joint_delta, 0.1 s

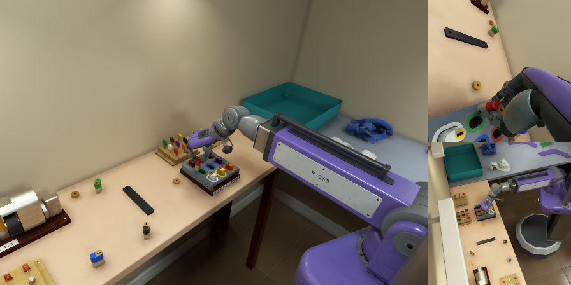R joints -23 93 22 15 -56 -48, 599 273 104, 23 -13 -96, 48 88 -1, 12, tips 15 35 122, 23 63 123, 6 62 123, -8 29 64, -17 31 56. Torso joints 644. Base. Camera -134 577 684, 76 -37 -54, -39 -92 8

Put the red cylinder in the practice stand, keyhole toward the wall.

R562505541649396229488t501512495i499495499m500492497r500500499l501500501 B500500500
